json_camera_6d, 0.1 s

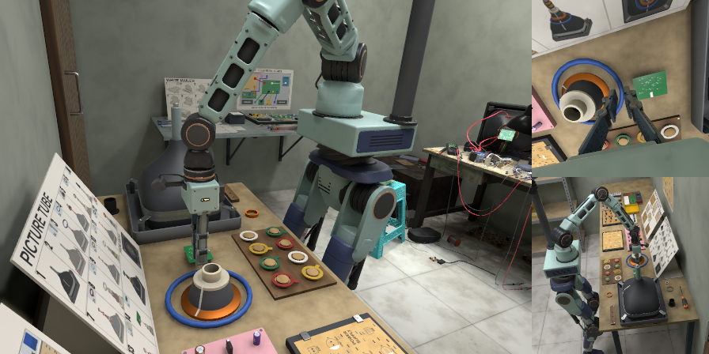R -149 172 763, -6 94 34, -41 -34 85, 16. Base. Camera 480, 6 -94 -34
{"arm": {"position": [-0.149, 0.172, 0.763], "rotation": [-0.910, 0.089, -0.406, -0.411, -0.336, 0.848], "gripper": 0.016}, "base": [0.000, 0.000, 0.000]}

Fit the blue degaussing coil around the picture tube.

{"arm": {"position": [-0.151, 0.190, 0.770], "rotation": [-0.910, 0.088, -0.405, -0.410, -0.335, 0.848], "gripper": 0.016}, "base": [0.000, 0.000, 0.000]}
